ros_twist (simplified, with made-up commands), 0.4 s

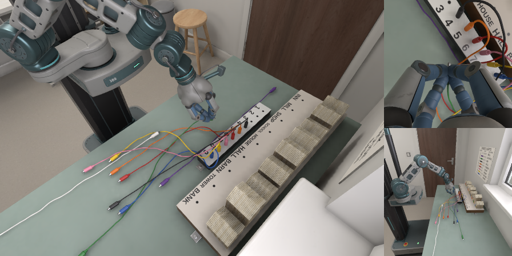R 532 107 828, 34 20 -92, 14 -98 -16, 6, tips 0 -11 157, 10 0 158, 0 14 159, -12 0 160. Camera 841 -270 1404, -43 41 -80, 74 68 -5

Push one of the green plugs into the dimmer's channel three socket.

twist: {linear: {x: 0.041, y: 0.172, z: 0.014}, angular: {x: -0.14, y: -0.38, z: 0.50}}
gripper: {position: 0.000}
thumb: {thumb_x: 0.000, thumb_y: 0.000, thumb_z: 0.000}
index: {index_x: 0.000, index_y: 0.000, index_z: 0.000}
middle: {middle_x: 0.000, middle_y: 0.000, middle_z: 0.000}
ring: {ring_x: 0.000, ring_y: 0.000, ring_z: 0.000}
